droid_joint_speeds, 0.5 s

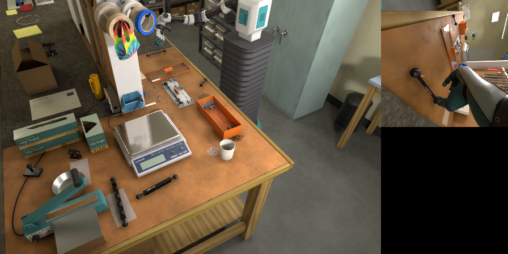R joints 27 49 72 86 -75 -109, 541 -487 65, 61 -9 -79, 14 99 0, 17, tips 15 24 124, 15 69 125, 6 44 75, -9 40 66, -21 39 60. Torso joints 452. Base. Camera 1577 1318 1120, -44 -57 -69, -79 61 0

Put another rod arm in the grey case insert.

[0.01, -0.11, -0.20, -0.05, 0.05, -0.20, 0.82, 0.000, 0.000, 0.000, 0.000, 0.000, 0.000, 0.000, 0.000, 0.000, 0.000, 0.000, 0.000, 0.000, 0.000, 0.000, 0.000, 0.000, 0.000, 0.000]
